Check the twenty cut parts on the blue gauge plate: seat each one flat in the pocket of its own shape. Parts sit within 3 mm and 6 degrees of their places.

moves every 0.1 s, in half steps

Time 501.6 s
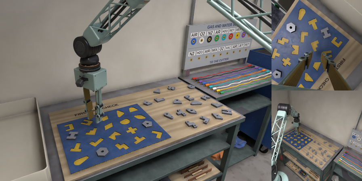C526 R454631456499600500421499561042e535480403

R607500586499572497500
R607500584499570497500
R608500582501570496500
R607500584501570496500
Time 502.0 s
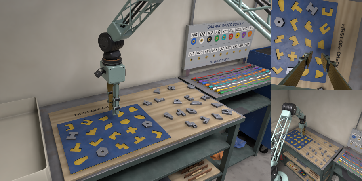C526 R475631475499600499461500592042e547475414

R607498584501570496500
R609500585501570496500
R607500584501570498500
R606500584501570498500
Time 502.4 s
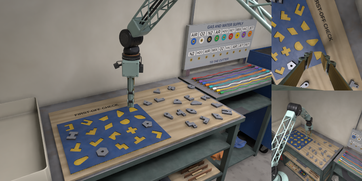C526 R497631493498600499511501599042e559472425

R604500583501568496500
R595500573501562496500
R578502561501552496500
R555508542501536496500
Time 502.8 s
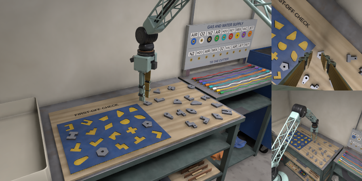C526 R515632507499600499551501586042e570472435

R530520524501518496500
R511524510503508499500
R501520503503502499500
R501510498
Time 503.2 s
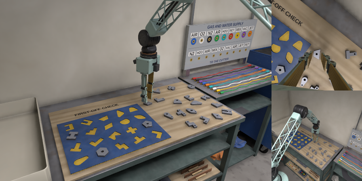C526 R517636510499600500556501583042e571475438

hold
hold
hold
hold
R500508500
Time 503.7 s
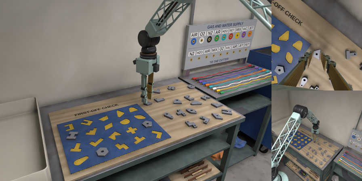C526 R517636509500600500556500583042e571475437

R500518500
R500524500
R500520500
R500512500
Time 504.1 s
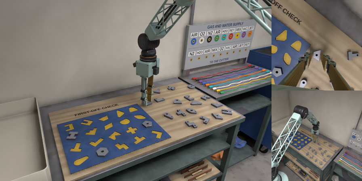C526 R517640510500600500556500583042e570477439

R500508500500498500481
hold
R500500500500500500500
hold
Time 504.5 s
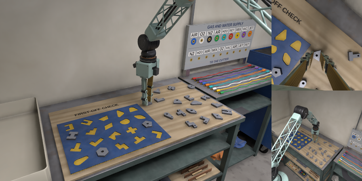C526 R517641510500600500555500583031e570478439

hold
hold
hold
R500492500
R500482500
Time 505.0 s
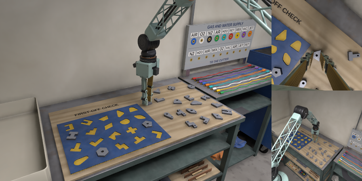C526 R517640510500600500555500583031e570477439

R497462497500498500500
R488450491500492500500
R469454480500480500500
R446472467501466498500
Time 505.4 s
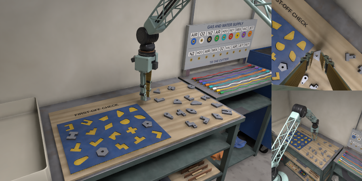C526 R513631507499600500547500588031e571473435

R422490452499450497500
R404496441500440500500
R394500435500434500500
R391502432499430502500
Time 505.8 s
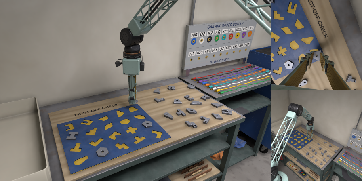C526 R494631494501600501505499600031e560474427

R391500432499430502500
R391500432499430504500
R393498433499432504500
R398500435499436502500
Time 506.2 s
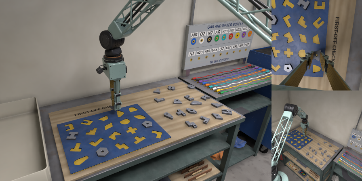C526 R472631479501600500457500590031e548478418

R413508447499446502500
R432518458499456504500
R458526476499472504500
R477530487499486504500
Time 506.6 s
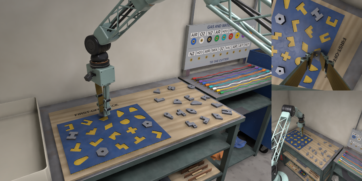C526 R460634471501600501434500575031e539483413

R492526497
R500514500
R502504501
hold
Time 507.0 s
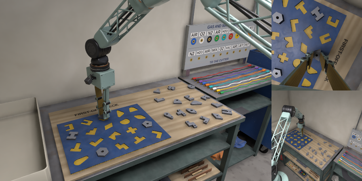C526 R460638471500600500433500574031e538485414

hold
hold
R502502501
R502506501
R500510500
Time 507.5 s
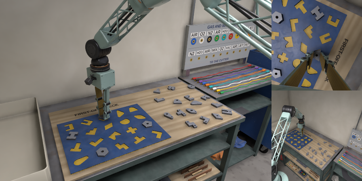C526 R460638471500600500433500574031e538485414

R500510500
R500508500
R500506500
hold
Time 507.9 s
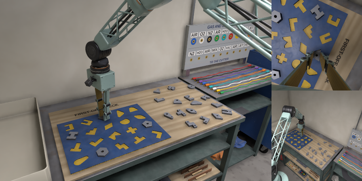C526 R460640471500600500433500574031e537487414

hold
hold
R501500498500500500510
R501500498500500500508
hold
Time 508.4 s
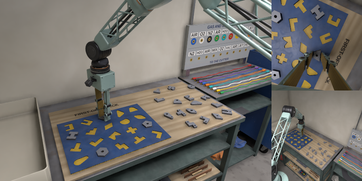C526 R460640471500600500433500574041e537486414

hold
R500496500
R500488500
R504476501500502500500
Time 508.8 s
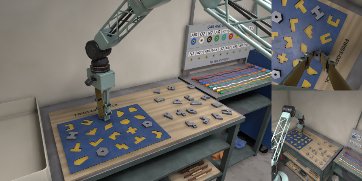C526 R460639471500600500433500575039e537486414

R508460501500504500500
R525458503500514500503
R549470501500528500500
R580490502498544499500
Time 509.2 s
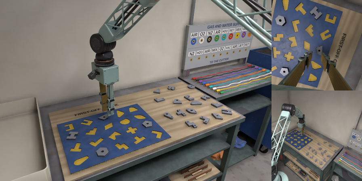C526 R467632471499600501444499583042e542479413

R605498505498558499500
R624498505498566499500
R630500505499570497500
R630498505499572497500
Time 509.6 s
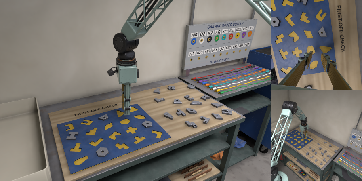C526 R492632473499600500489499599042e555468415

R631500503499574497500
R633498504497572497500
R633500504498572495500
R632500506498572495500
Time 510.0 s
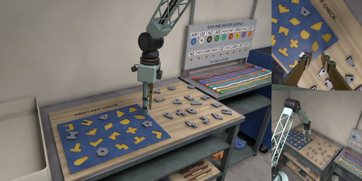C526 R519632475498600500540500592042e570458418

R628500505498572495500
R615500506500564496500
R597502504498552495500
R566508501498536495500
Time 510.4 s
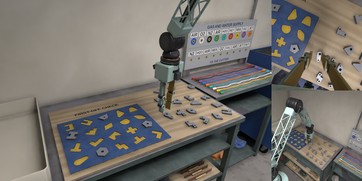C526 R541632476498600500574501567042e582452421

R538518501500520496500
R515522501500510496500
R504518501
R499510502
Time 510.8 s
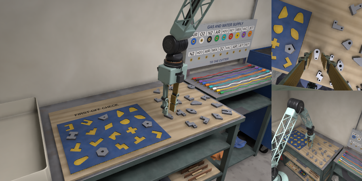C526 R544636477500600500579500561042e583453423

hold
hold
hold
R500510500
R500518500
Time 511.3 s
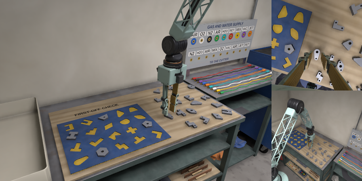C526 R544636477500600500579500562042e583454424

R500522500
R500520500
R500514500
R499508502502500501480
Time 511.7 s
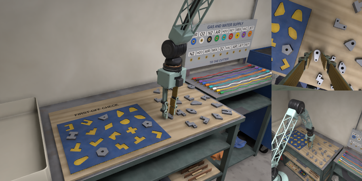C526 R544641477500600500579500562042e581457426

hold
hold
hold
hold
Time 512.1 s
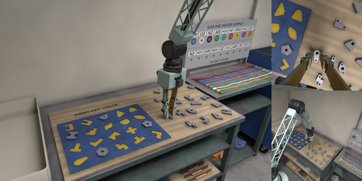C526 R544641477500600501579500562031e581457426

hold
R501498498
R501492498
R500482500
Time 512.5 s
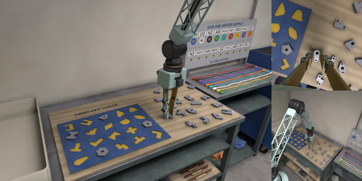C526 R544640477500600501579500562031e581456425

R496462499498498499500
R488450491498494499500
R470452478500486500500
R448468462500476500500
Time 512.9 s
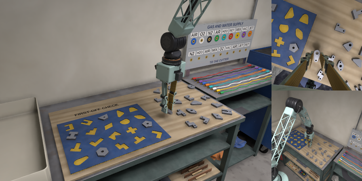C526 R540631474500600501574500567031e583451420

R423484444500464500500
R406496431498456499500
R396500423500452500500
R394500423499452502500
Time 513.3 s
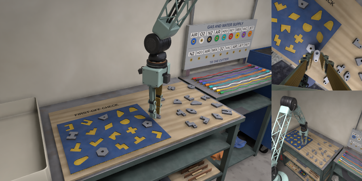C526 R522630459501600501550498586031e572451410

R393500420497452503500
R394500423497450503500
R394502423497450503500
R395498421497452503500
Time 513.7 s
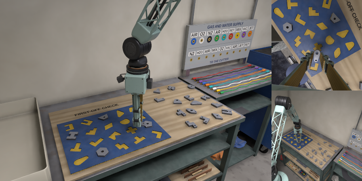C526 R501630442502600501517499599031e560453399

R393500420499452504500
R392500422499450504500
R392500422499450504500
R394500423497452503500
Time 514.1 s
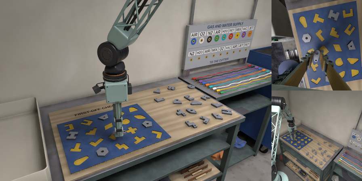C526 R479630425502600501482499598031e548456388

R395500421497452503500
R392500422497450503500
R394502423497452503500
R399502427498454506500
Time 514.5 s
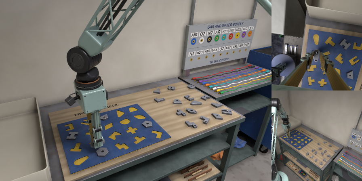C526 R458630408502600501450501586031e537463378

R414512438498460506500
R433520452498468506500
R457532471499480504500
R480534486
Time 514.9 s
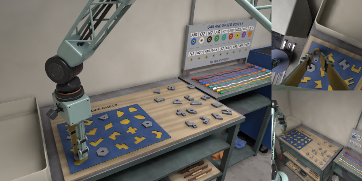C526 R447634399501600501434500575031e529469371

R494526498499498504500
R499516502
hold
hold
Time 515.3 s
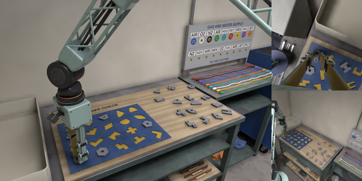C526 R446637399500600500433500574031e527471372

hold
R500502500
R500506500
R498510499
R498510499
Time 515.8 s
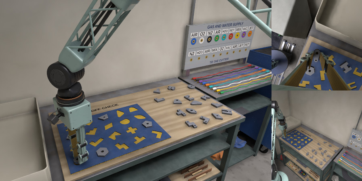C526 R446639399500600500433500574031e527472372

R500508500
R500506500
hold
hold
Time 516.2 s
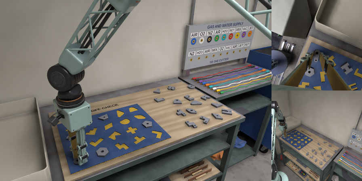C526 R446640399500600500433500574031e526473372

hold
R502500501500500500510
R502500501500500500508
hold
hold
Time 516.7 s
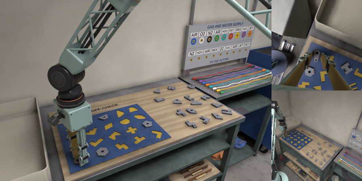C526 R446640399500600500433500574039e526473372

R500496500
R500490500
R502474501500502500500
R508458503500504500500
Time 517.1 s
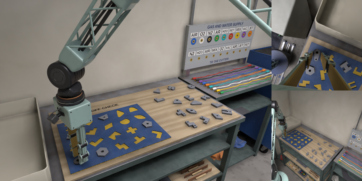C526 R446637399500600500434500575039e527471372

R526456512500512500507
R550472521498522499500
R579490533498536499500
R605496545500548500500
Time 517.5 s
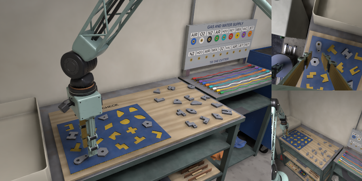C526 R458632404499600500449500586046e535464374

R623498554501554498500
R632498557499558497500
R632500557499560497500
R632500557500560496500
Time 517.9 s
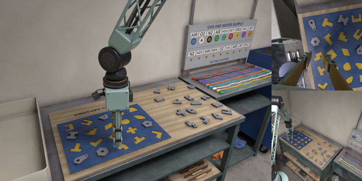C526 R484631417498600500489500599046e548454383

R633500555500560496500
R632500557500558496500
R634500558500560496500
R632500557500560494500
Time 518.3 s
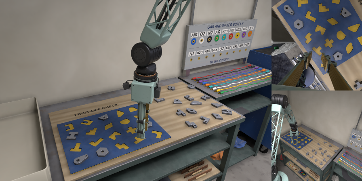C526 R511631430497600500531501595046e562447392

R632500557500560494500
R632500557500558494500
R632500557500558496500
R632502557500560496500
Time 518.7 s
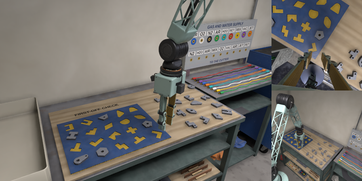C526 R538631442498600499568502574046e577443402

R630500557502560494500
R628500558502558494500
R615502551500552494500
R597502544500544494500
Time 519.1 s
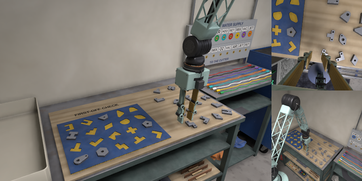C526 R562631454498600499591502542046e592441411

R566510529502530494500
R539520516502516494500
R514524507501506496500
R502520505501502496500
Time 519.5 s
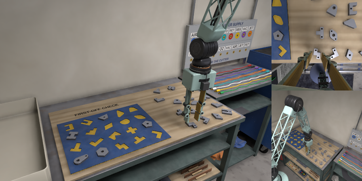C526 R569635457499600499595501531046e596442417

R499510502
hold
R500502500
hold
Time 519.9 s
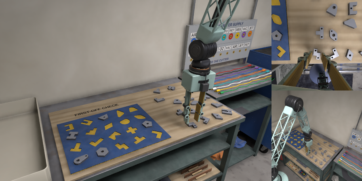C526 R569636457500600500595500531046e595443417

hold
R500508500
R502518501
R502524501
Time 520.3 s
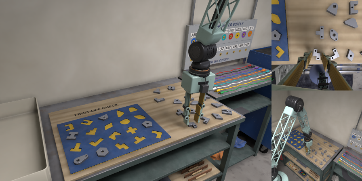C526 R569638457500600500595500531046e594444418

R500520500
R500512500
R500506500500498500481
hold
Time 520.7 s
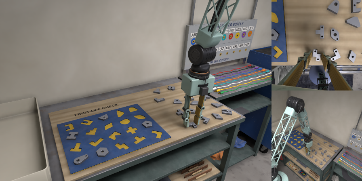C526 R570641457500600500595500532045e593447421

R500500500500500500500
hold
hold
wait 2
R500492500
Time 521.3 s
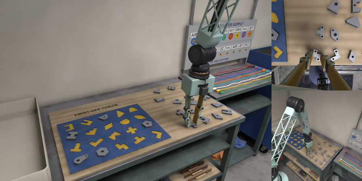C526 R570641457500600500595500532035e593447421

R498482499
R494464498
R485450494500498500500
R463454484500494500500
